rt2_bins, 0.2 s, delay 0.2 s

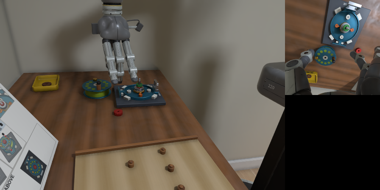R 512 -348 897, -1 1 -100, -6 100 1, 116, tips 0 -71 177, 30 124 157, 0 68 178, -30 125 157. Base. Camera 639 310 1143, -30 -84 -46, -95 32 5

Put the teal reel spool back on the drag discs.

0 139 122 124 127 129 120 58 128 128 128 128 128 128 128 128 128 128 128 128 128 128 128
